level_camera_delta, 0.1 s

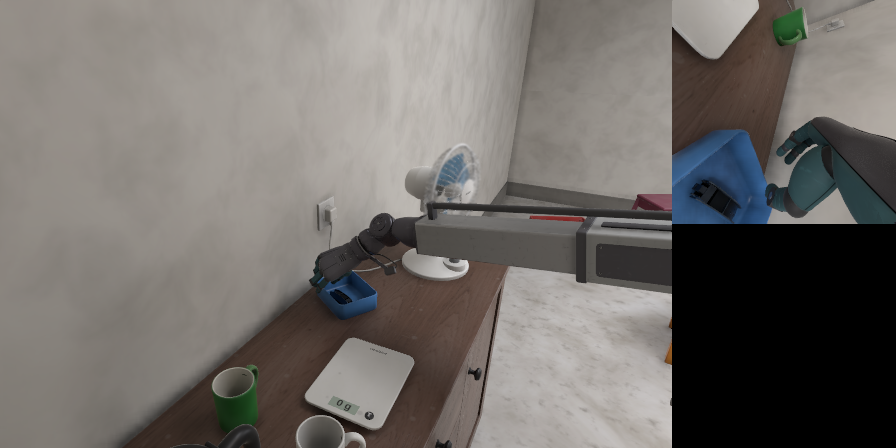R -36 609 969, -35 80 49, -82 0 -58, 37, tips 15 20 122, 24 73 123, 6 71 123, -9 32 78, -19 32 71. Camera 689, -1 41 91, 100 1 0

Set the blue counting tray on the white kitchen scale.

R500500500500500500497t500503499i500494499m500496499r500499498l501500500
